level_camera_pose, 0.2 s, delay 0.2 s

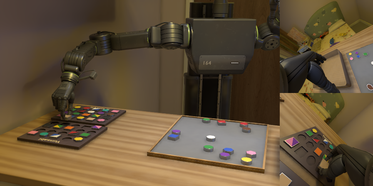R -254 369 1237, 0 100 0, -32 0 -95, 14, tips 12 22 105, 12 59 105, 6 37 56, -9 35 50, -18 34 45. L 422 42 1145, 0 100 0, -5 0 100, 81, tips 13 10 103, 18 -89 104, 3 -90 105, -11 -90 102, -24 -88 86. Base. Camera 415, 0 23 97, 100 -1 0
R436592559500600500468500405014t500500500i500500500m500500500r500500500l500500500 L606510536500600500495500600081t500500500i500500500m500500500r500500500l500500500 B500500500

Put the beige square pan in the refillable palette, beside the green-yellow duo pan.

R435595560500600500467500406000t499506498i501494499
